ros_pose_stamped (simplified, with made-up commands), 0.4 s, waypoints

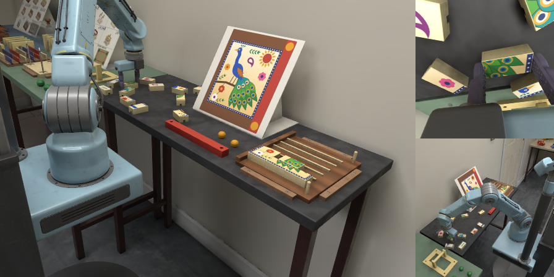R 461 356 23, 0 -1 -100, -100 5 0, 55. Base. Camera -249 -792 443, 63 64 -45, 73 -68 4
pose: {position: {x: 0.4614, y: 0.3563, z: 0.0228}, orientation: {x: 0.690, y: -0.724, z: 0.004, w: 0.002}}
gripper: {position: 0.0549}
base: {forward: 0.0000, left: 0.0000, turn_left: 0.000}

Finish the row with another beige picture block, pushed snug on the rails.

pose: {position: {x: 0.4613, y: 0.3379, z: 0.0646}, orientation: {x: 0.694, y: -0.720, z: 0.004, w: 0.001}}
gripper: {position: 0.0451}
